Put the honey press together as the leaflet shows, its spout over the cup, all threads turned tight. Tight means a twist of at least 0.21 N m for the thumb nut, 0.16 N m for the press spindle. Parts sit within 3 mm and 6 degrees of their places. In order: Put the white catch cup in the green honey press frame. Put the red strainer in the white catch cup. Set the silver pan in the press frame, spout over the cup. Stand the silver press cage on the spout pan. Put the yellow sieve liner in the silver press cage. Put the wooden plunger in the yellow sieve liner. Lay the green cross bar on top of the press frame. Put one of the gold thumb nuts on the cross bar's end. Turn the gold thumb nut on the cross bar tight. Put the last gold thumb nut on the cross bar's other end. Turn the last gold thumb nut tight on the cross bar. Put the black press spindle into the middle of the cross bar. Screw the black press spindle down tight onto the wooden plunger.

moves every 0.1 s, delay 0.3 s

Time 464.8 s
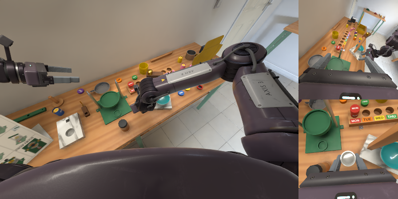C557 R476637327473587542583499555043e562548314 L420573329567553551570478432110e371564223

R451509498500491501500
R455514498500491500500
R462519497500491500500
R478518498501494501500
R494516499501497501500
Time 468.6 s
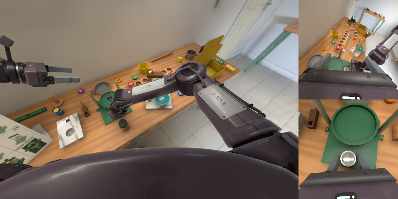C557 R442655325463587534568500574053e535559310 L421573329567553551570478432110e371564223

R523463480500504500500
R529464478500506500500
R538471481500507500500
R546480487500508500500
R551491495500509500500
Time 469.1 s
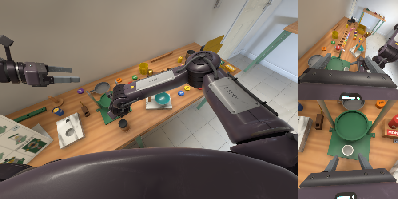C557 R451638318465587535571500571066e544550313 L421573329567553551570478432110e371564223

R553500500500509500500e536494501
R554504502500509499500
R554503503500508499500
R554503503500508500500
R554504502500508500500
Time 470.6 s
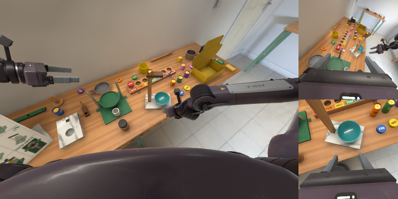C557 R534636323485587547595500530066e617546282 L420573329567553551570478432110e370564223

R541503533500508500500
R540503534501508500500
R539502535501509500500
R539502535500509500500
R539502535500508499500
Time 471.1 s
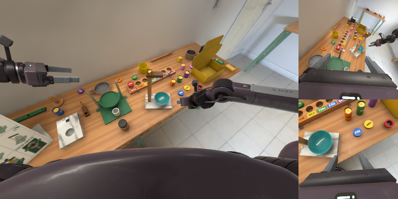C557 R558638340493587549599500514066e624547270 L420573329567553551570478432110e370564223

R538502534500508499500e495498512
R538503534500508500500e493496514
R539502535501508500500
R539502535501509500500
R538503534501509500500
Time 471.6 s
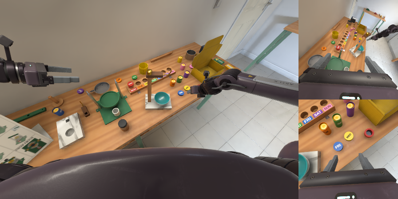C557 R580640360501587549600500498066e622546274 L420573329567553551570478432110e370564223

R535509531500508500500
R530514526500507500500
R518517515500505499500
R507516505501503499500
R501509499
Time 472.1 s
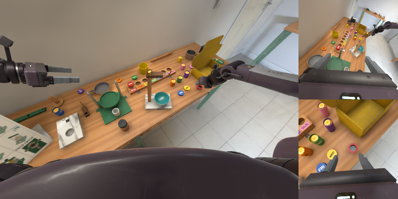C557 R600644379509587549598500482066e616549283 L420573329567553551570478432110e370564223

hold
hold
hold
R500500499
hold
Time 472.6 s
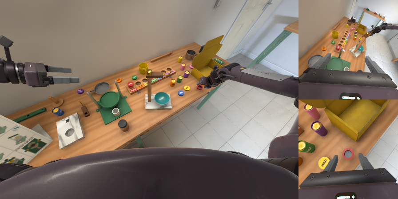C557 R603649382511586549598500478066e614551285 L420573329567553551570478432110e370564222

hold
R499500499
hold
hold
hold
R501505501
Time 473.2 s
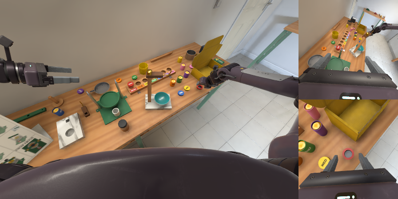C557 R603649382511586549598500478066e614551285 L420573329567553551570478432110e370564222

R501512503
R501518505
R502520507
R502518507500500501500
R502513505
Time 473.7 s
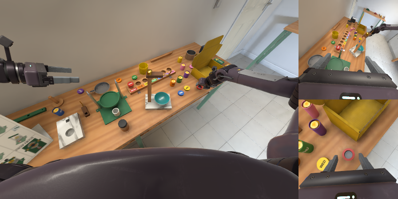C557 R603654384511587549598500478066e612554288 L420573329567553551570478432110e370564223

R501506501
R500501499
hold
R501499499500500500495
hold
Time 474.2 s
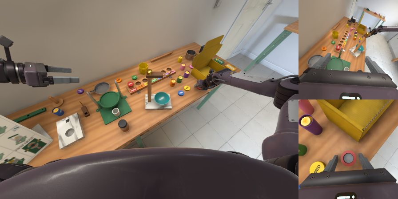C557 R604661386510587549598500478066e609557291 L420573329567553551570478432110e370564222

hold
hold
hold
R500499498500500500495
hold
R500499499500500500495
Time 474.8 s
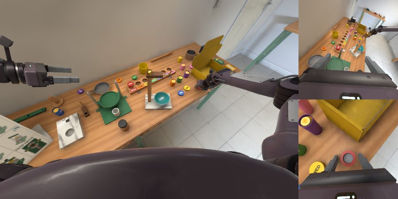C557 R604661387510587549598500478061e608557291 L420573329567553551570478432110e370564222

hold
R500499499501500500495
hold
R500500499500500500495
R500499499
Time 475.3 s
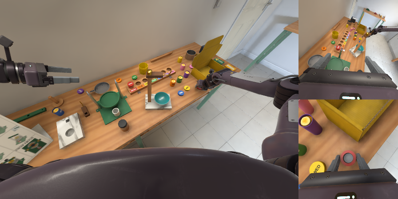C557 R604661387510587549598500478046e609557291 L420573329567553551570478432110e370564222

hold
hold
R500499499500500500495
hold
hold
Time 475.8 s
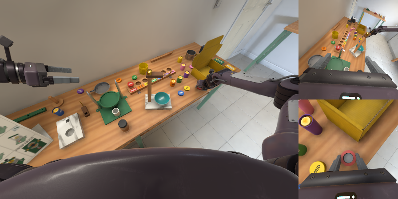C557 R604661386511587549598500478045e609557291 L420573329567553551570478432110e370564222

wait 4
R500490499e500492500
R500480497
R498469488500498500500
R495461478500495500500
R491459470500493500500
R485463464500491500500
R474473463500490500500
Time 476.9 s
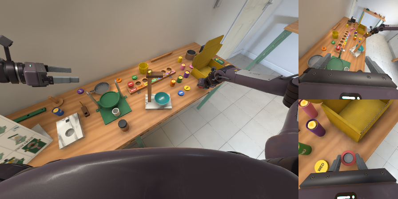C557 R603651383510587549598500481045e615550284 L420573329567553551570478432110e370564222

R464484464499489500500
R458494466499489500500
R455500467500489500500
R454501466500489500500e501498495
R455501466500489501500
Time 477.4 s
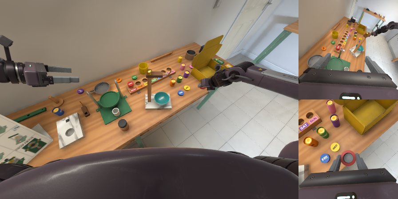C557 R589636365501587550600500499045e624546269 L420573329567553551570478432110e370564223

R455501467500489501500
R455502466500489500500
R455501467500489500500
R454501467500489500500
R454502468500489500500e491498522
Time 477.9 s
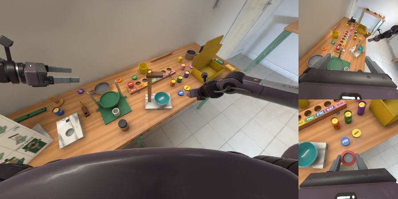C557 R565637346490587549598500519045e625547268 L420573329567553551570478432110e370564223

R453501471500489500500e485496528
R451500475499489501500e481498535
R449501478499489501500e474499540
R447502483500489500500
R446501488500489500500
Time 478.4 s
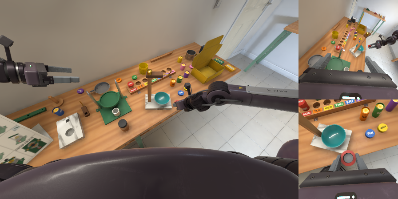C557 R538637329480587546592500540045e618546280 L420573329567553551570478432110e370564223

R446501492500489500500
R445501495500488500500e453503535
R445500499500489501500e453502530
R446500501500489501500e454503523
R447501502500489500500e454505520
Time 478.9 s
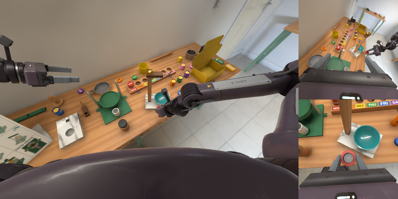C557 R509638322471587540581500558045e596547303 L420573329567553551570478432110e370564223

R446500502500489500500e454506517
R446500502500489501500e455504512
R446500503501489501500
R446500503501490501500
R447500502500490500500
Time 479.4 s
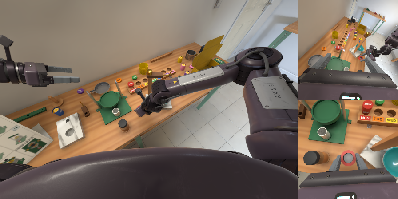C557 R478639323464587533567500574045e570549313 L420573329567553551570478432110e371564223

R449501501500489500500
R453502501500490501500
R469507501500493501500
R486511500500496501500
R497508499
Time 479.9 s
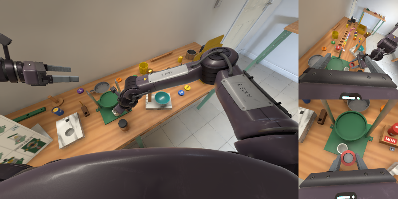C557 R448640325457587525551500586045e546552313 L420572329567553551570478432110e371564223

hold
hold
hold
hold
hold
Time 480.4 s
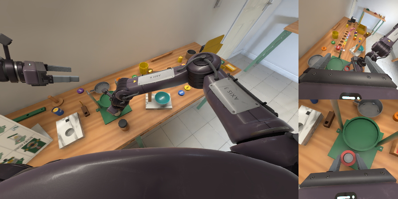C557 R441643325455587522546501589045e542554313 L421572329567553551570478432110e371564223

hold
R502499499
hold
R502499499
hold
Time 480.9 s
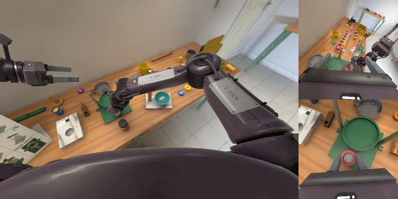C557 R442643325455587522546501589045e542554313 L420572329567553551570478432110e371564223

hold
R501501499501500500500
R502504499
R502506499
R502506499500500499500
R501506499
R501506499
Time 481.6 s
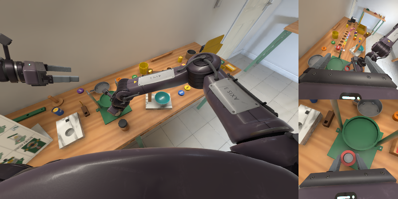C557 R442645325456587523546500589045e542555313 L420572329567553551570478432110e371564223

R501506499
R501505499
hold
hold
R501500499500500500512
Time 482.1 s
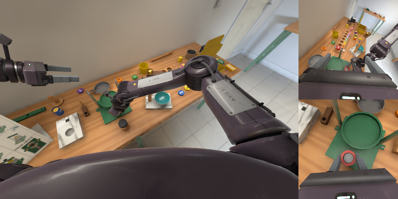C557 R442648325456587523546500589045e541557312 L420572329567553551570478432110e371564223

hold
hold
hold
hold
hold
hold
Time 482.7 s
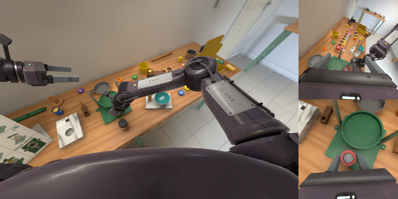C557 R442649325456587523546500589057e541557312 L420572329567553551570478432110e371564223

hold
R505491498
R509481497501500501540
R515469498502502503540
R520459499504505505540e526476505
R524453501506507506540e530475502
R525450503506507507535e534477500
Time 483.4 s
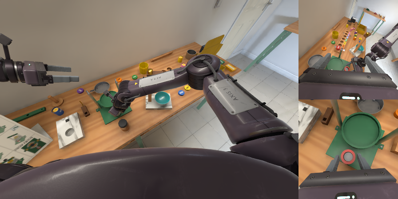C557 R445643324455586524546499589057e547553313 L421572329567553551570478432110e371564223

R526451505506508508500
R525450505507508508500
R525451505507508508500
R526451505507508508500
R526450504507508508500
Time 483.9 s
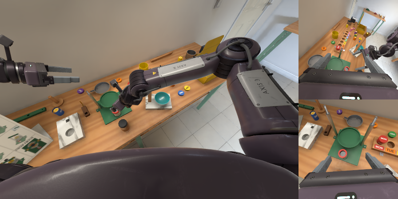C557 R457618327449576539558497581110e566541313 L420573329567553551570478432110e371564223

R526450504507508508500e526479488
R526450504507508508500
R526450505507508508500
R526452504506508508500
R525455504506507507500
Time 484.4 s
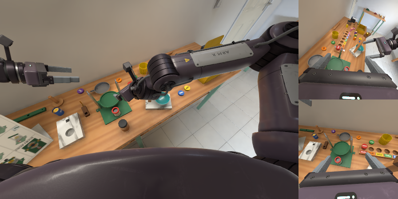C557 R471590330445561557571497571110e583530307 L420573329567553551569478432110e371564223

R519466503505506505500
R511479501503504503500
R505490500e503495496
Re502497498
hold
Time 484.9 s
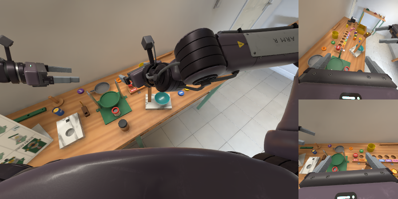C557 R483568332446548570579500561110e592524300 L420573329567553551570478432110e370564223

hold
hold
hold
hold
hold
R501499499 L500500500
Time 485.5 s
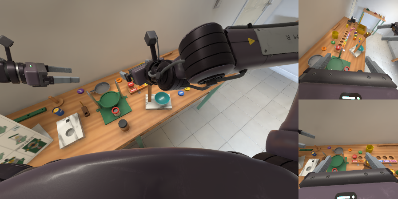C557 R484567332447547570580500561110e593523299 L420573329567553551570478432110e370564223

L500501501499499499500
L500501502499498498500e500503504
L500502503499498498500e500505505
L500503504499498498500e500504505
L500503505499498498500e500503506
L499504506499498497500e500503507
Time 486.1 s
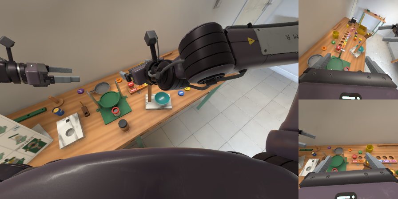C557 R484566332447547570580500561110e593523299 L419574330567552552571475434110e371565224

L500505507498498497500e500503507
L500506508497497497500e500504509
L500506509497497497500e501506509
L502507509497497497500e501505510
L503508510497497497500e501505510
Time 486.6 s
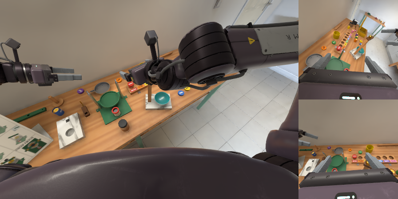C557 R484566332447547570580500561110e593523299 L419577335568551553572469438110e371568227

L503509511497498497500e501505512
L504509512496498497500e501504514
L505510513496497497500e501503515
L506510513496498498500e501502515
L507510513496498498500e501501517
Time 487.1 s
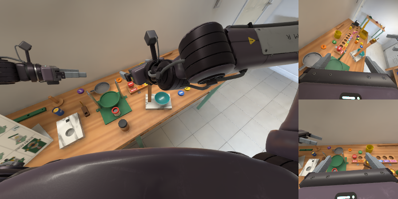C557 R484566332447547570580500560110e593523299 L420582342569550553572460443110e372571233

L508511513495498499500e502501518
L509512513495498500500
L509511514495498500500
L509511514495498501500e503499521
L508511514495499502500e503496521
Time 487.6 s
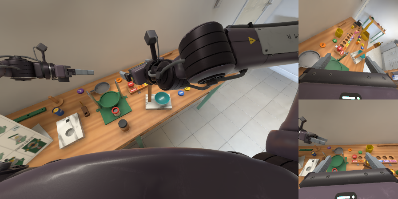C557 R484566332447547570580500560110e593523299 L423589350568553551573453450110e373572242

L508510513495499503500e503494521
L507510513496498504500e503493521
L504510513496498505500e503491520
L502510513495497506500e503488519
L500508512496497506500e503487519
